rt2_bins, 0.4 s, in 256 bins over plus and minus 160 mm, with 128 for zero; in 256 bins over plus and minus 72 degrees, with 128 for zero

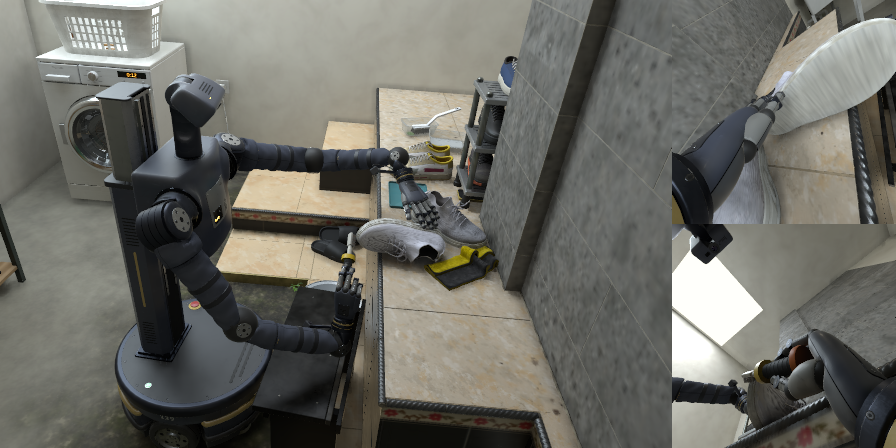R 511 -4 677, 13 86 49, -5 -49 87, 9, tips 18 31 124, 26 63 126, 5 48 120, -10 43 56, -22 42 51. L 678 244 716, 11 -16 -98, -54 82 -19, 30, tips 56 -104 74, 27 -144 96, 4 -153 102, -18 -145 97, -40 -123 85. Base. Camera 588 -1182 1564, -9 85 -53, 99 14 6

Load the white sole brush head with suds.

0 133 126 146 123 144 132 255 128 131 126 128 126 127 128 126 127 128 128 128 128 128 128 128 128 128 128 128 128 218 128 128 128 128 129 128 128 128 128 128 128 128 128 128 128 128 128 128
